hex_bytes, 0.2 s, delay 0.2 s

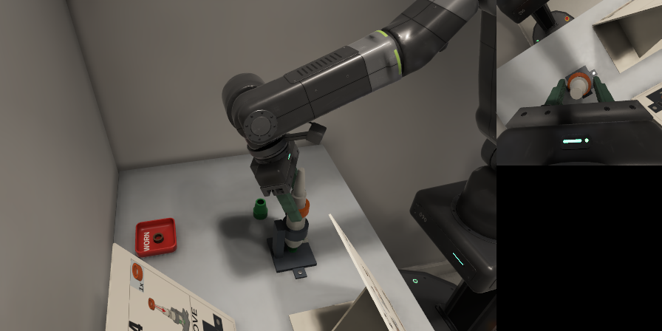R 90 502 484, 41 91 -10, -24 0 -97, 54. Camera 652, 0 65 76, 100 0 0

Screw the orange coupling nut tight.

8047FD7FFA14803380831
